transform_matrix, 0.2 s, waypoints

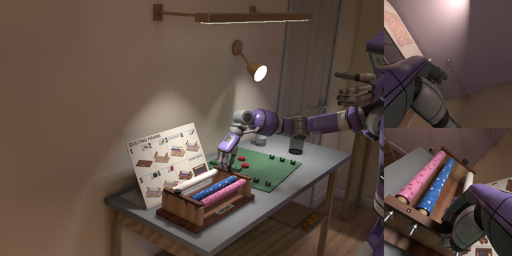R 608 -214 120, 0 -1 -100, 73 68 -1, 19, tips 15 31 124, 23 65 125, 6 65 125, -10 40 63. L 407 300 590, 96 -27 0, -26 -93 27, 96, tips 15 12 123, 21 -106 124, 4 -106 125, -13 -107 122. Base. Camera 917 1402 805, -9 -95 -30, -100 8 4
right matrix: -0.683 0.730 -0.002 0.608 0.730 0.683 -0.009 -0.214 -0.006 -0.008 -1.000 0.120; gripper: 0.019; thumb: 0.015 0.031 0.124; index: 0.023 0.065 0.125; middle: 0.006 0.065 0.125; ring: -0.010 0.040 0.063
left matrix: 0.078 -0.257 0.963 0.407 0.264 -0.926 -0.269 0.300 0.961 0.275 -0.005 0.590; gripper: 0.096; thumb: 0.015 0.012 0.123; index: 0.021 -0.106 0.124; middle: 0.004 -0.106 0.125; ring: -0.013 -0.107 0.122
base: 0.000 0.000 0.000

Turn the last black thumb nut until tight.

right matrix: -0.252 0.968 -0.004 0.608 0.968 0.252 0.001 -0.213 0.002 -0.003 -1.000 0.120; gripper: 0.005; thumb: 0.016 0.042 0.121; index: 0.022 0.059 0.123; middle: 0.006 0.059 0.123; ring: -0.010 0.040 0.061
left matrix: 0.079 -0.257 0.963 0.407 0.264 -0.926 -0.268 0.301 0.961 0.276 -0.005 0.590
